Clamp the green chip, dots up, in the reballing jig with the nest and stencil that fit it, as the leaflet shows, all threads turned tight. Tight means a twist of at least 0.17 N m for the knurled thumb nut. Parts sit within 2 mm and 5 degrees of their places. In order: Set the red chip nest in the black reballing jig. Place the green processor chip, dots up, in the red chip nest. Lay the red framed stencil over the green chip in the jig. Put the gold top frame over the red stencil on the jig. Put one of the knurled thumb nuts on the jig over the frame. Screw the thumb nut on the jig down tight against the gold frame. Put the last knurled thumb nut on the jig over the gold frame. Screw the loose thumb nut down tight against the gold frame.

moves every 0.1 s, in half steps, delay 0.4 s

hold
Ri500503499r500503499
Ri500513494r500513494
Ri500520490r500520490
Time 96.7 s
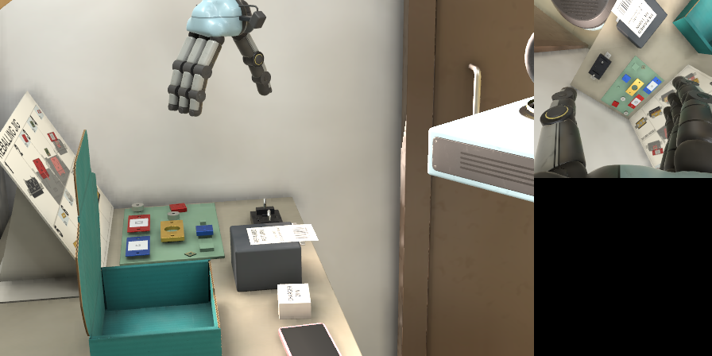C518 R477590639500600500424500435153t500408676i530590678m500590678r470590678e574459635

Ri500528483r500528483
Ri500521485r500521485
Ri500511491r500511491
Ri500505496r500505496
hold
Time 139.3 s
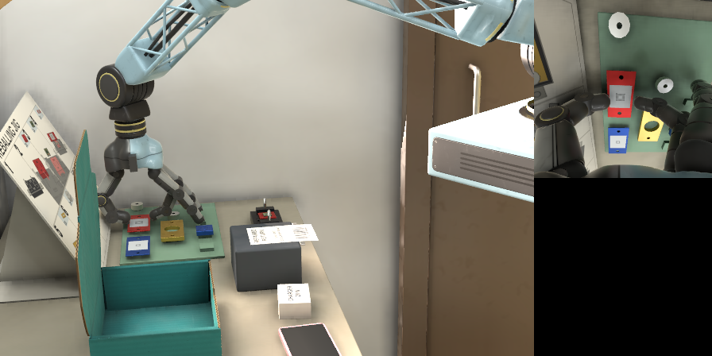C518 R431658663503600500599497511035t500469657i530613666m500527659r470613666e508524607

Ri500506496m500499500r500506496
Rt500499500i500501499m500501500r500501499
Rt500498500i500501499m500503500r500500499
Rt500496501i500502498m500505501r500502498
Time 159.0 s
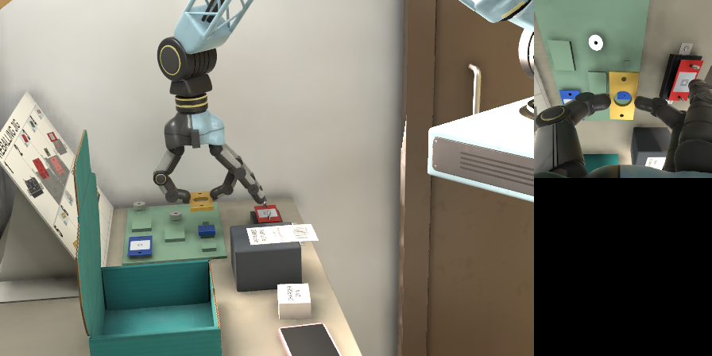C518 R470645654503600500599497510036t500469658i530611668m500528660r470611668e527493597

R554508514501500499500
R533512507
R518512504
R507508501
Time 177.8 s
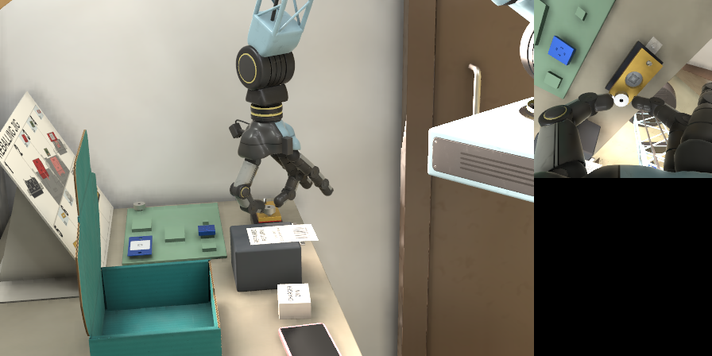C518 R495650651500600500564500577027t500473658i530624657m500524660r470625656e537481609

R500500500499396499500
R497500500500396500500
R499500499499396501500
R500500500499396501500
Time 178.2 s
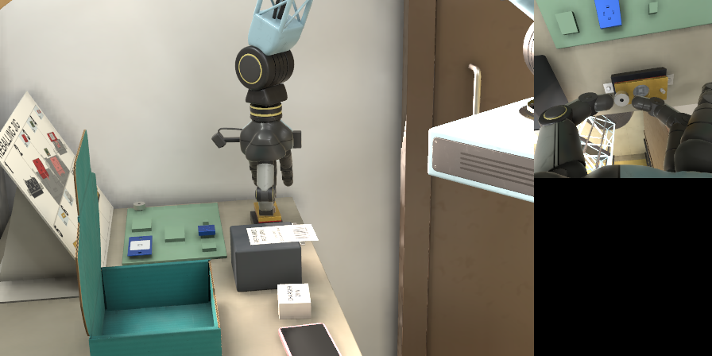C518 R495650651500600500490500600027t500473658i530624657m500524660r470625657e540479621

R500500500500396500500
R500498497500396500500
R500500497499396499500e512500542
R501500501499396499500
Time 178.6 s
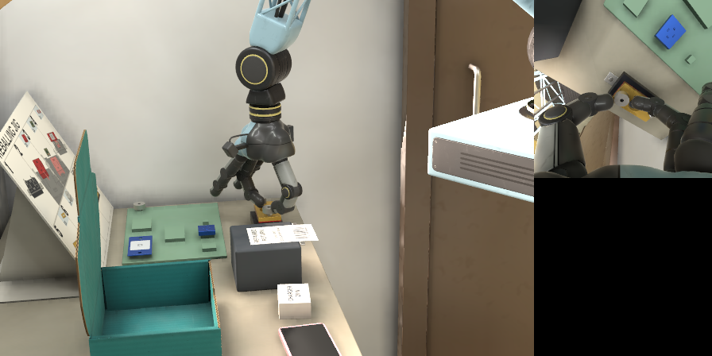C518 R494650651499600500416499555027t500473658i530624657m500524660r470625657e543478632

R500500500500396500500
R501500499499396501500
R501500499500402500500
R500500500500440500500
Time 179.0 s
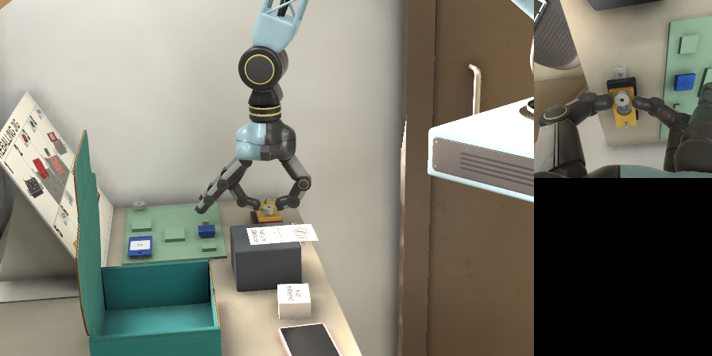C518 R494650651500600500402500478027t500473658i530624657m500524660r470625657e546478641

R500500500500480500500
hold
hold
Rt500502500m500499500
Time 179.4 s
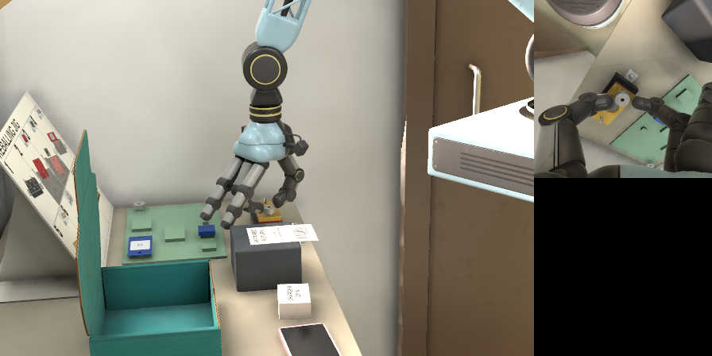C518 R494650651500600500429500430027t500473658i530624657m500524660r470625657e548479650

Rt500505500m500495500
hold
Rt500504500m500495500
Rt500499500m500495500
Rt500500499m500498499
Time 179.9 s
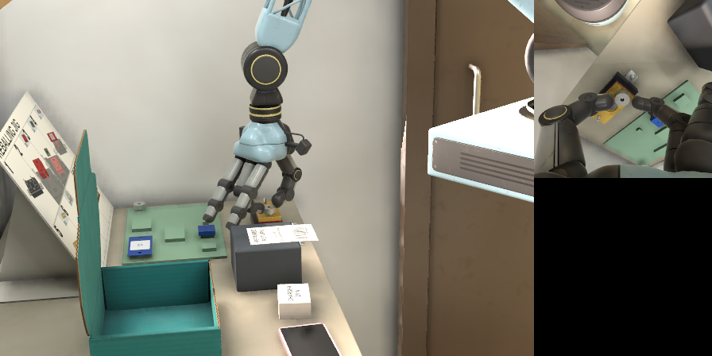C518 R494650651500600500429500429026t500474658i530624657m500523660r470625657e548479650

R500500500500508500500t500502498i500496503m500496497r500497502
R500500500500544500500i500494505r500495504
R500500500500584500500t500503499i500493506m500495498r500494505
R500500500500602500500i500493505r500493505
R500500503500606500500t500503499i500493505r500493506
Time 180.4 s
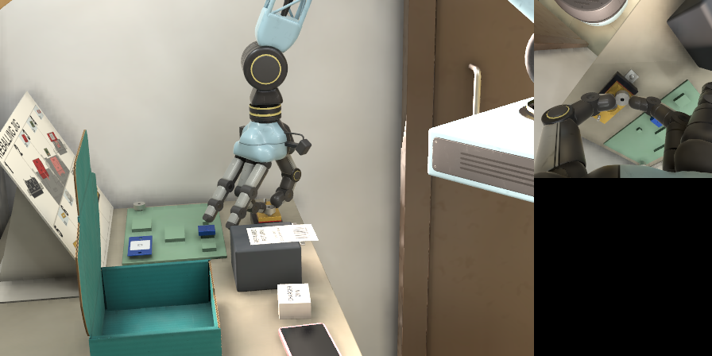C518 R494650651500600500428500431019t500477658i530623658m500519660r470624658e548479649

R501500501500606500500r500494505
R501500501500604500500t500503499
R501502501500604500500r500499500
R501502501500604500500r500501499
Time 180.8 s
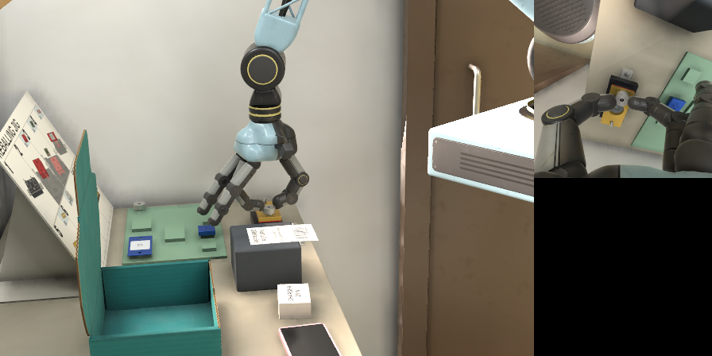C518 R494650651500600500400500494016t500478657i530614665m500517659r470616664e546478641

R501500501500604500500r500501499
R501500501500604500500r500499501
R501502501501604499500
R501502501501604499500
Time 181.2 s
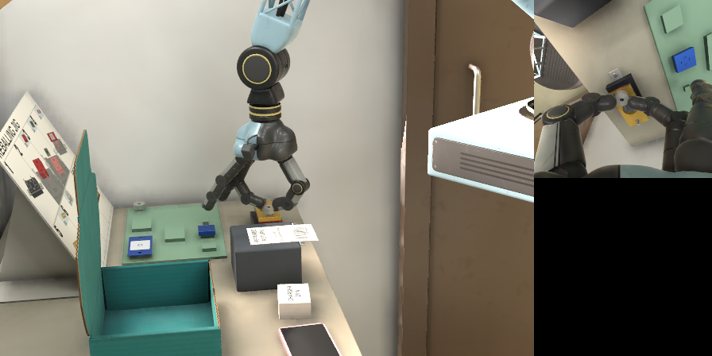C518 R494650651500600499419500559016t500478657i530613666m500517659r470612667e543478631

R501500501501604499500t500504499i500498502m500495499r500498501
R503500500500604500500i500496503
R503502500501604501500t500505498i500495503m500494498r500497502
R503502500501606499500t500506497m500493497r500495503
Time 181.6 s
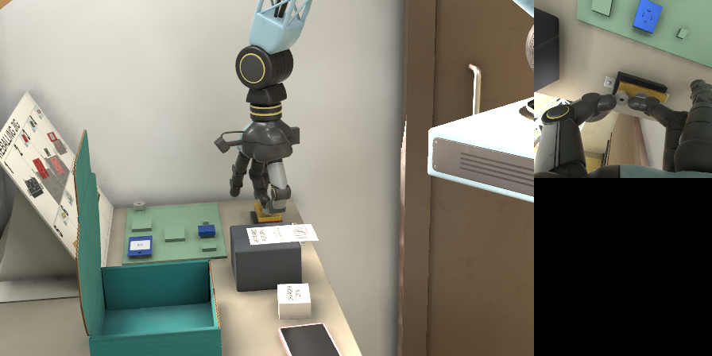C518 R495650651500600500495500600016t500478657i530613666m500517659r470612667e540479621

R501502499501606499500t500507497i500496502m500492497r500494503e481522434
R500502500501604499500i500494503m500491496r500495503
R500502500500602500500t500508497i500493504m500490496r500494503
R501502501500600500500t500508496i500493504m500489495r500494503
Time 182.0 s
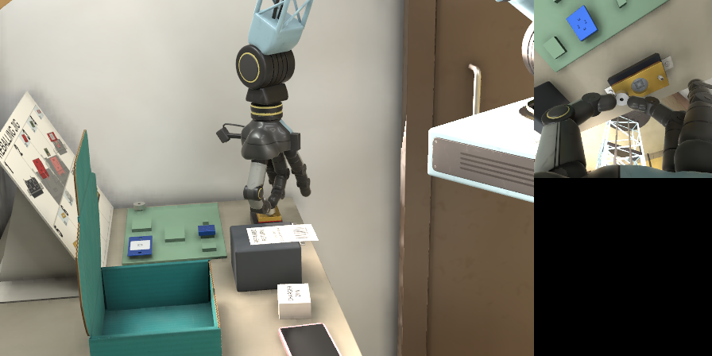C518 R495650651499600500561501580016t500478658i530608669m500517660r470610668e537481610

R501502501501598499500t500508496i500494503r500493503
R500502500501596499500
R500502500500594500500i500496502r500496502
R500502500500592500500e486530449
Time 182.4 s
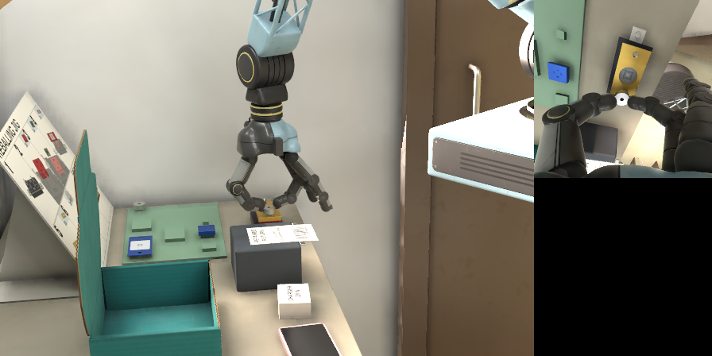C518 R495650651499600499600501504016t500478658i530601673m500517660r470601673e534486597

R500502500501572499500
R501502501501536499500
R501502501500510500500
hold
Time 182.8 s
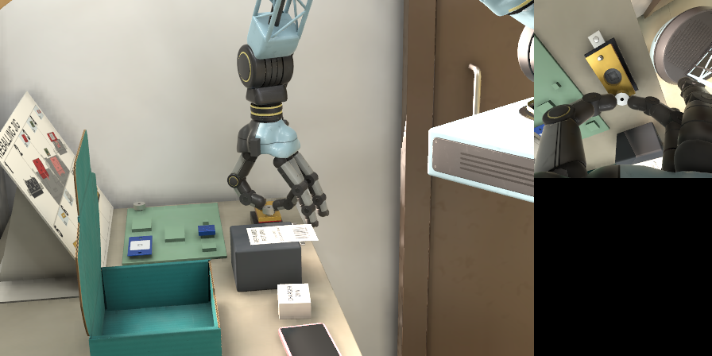C518 R495650650499600499583500444016t500478658i530596675m500517660r470596675e532491586

hold
Rt500505498m500493497
Rt500501500m500499500
Rt500499500m500501500
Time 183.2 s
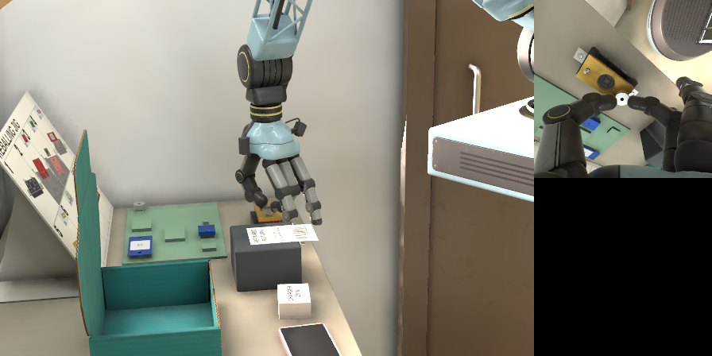C518 R495650650500600500566500425016t500478658i530595676m500517660r470595676e531493583

hold
Rt500498500m500502500
Rt500498500
Rt500495500m500505500
Ri500514492m500506500r500514493
Rt500497500i500517491r500520488
Rt500499500i500517490m500502500r500519488
Ri500515489r500515489
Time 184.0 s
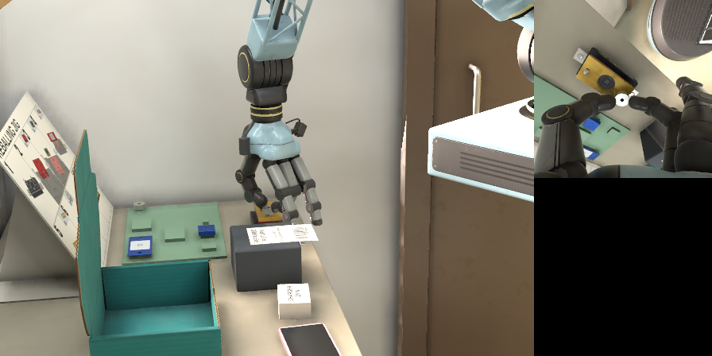C518 R495650651500600500566500425021t500476658i530595676m500520660r470595676e531493584

Ri500513490r500510493
R500500500500482500500i500510492r500507494
R501500501500446500500
R501500501500418500500t500501500r500501499
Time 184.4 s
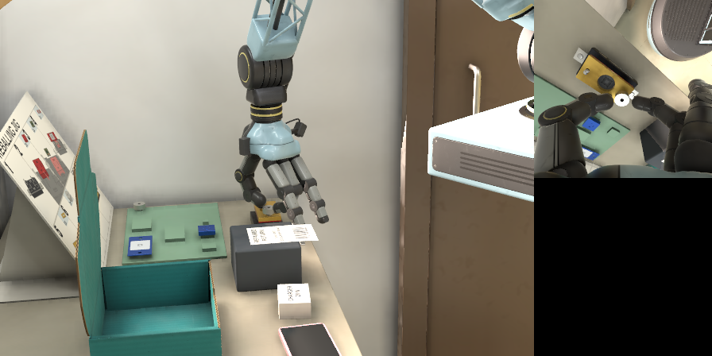C518 R495650651500600500567500425028t500473658i530614665m500524660r470617663e531493584

R500498503500406500500r500503497
R501498501500404500500r500503497e512476548
R501500501500404500500r500505496
R500500500500404500500
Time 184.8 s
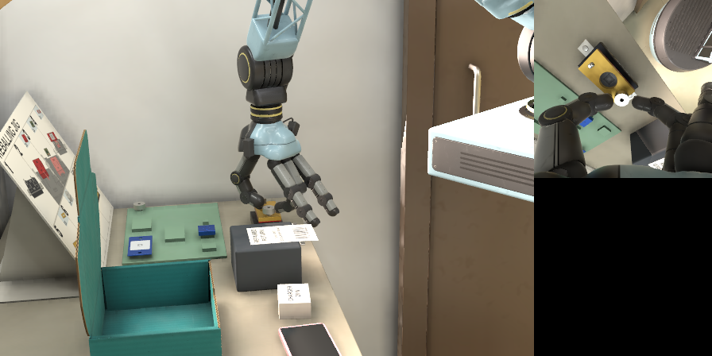C518 R495651651500600500588500453028t500473658i530624657m500524660r470620661e532490589

R499500501500402500500r500505496
R500500503500400500500r500504496
R500498503499400499500r500502498
R499498501499400499500
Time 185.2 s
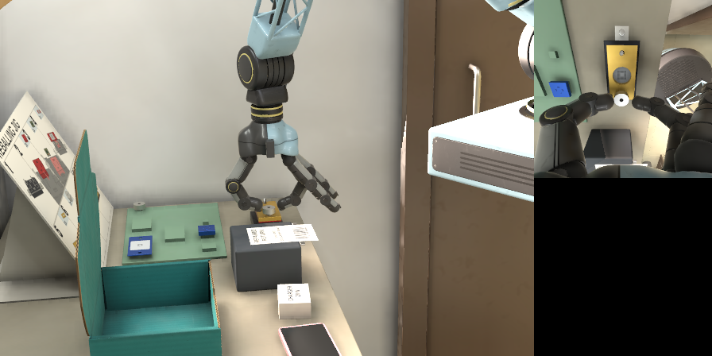C518 R495651651500600500595500533027t500474658i530624657m500524660r470622659e535485599

R500500500499400501500
R500500500499400501500
R499498501500398500500
R497498500500398500500e512494542
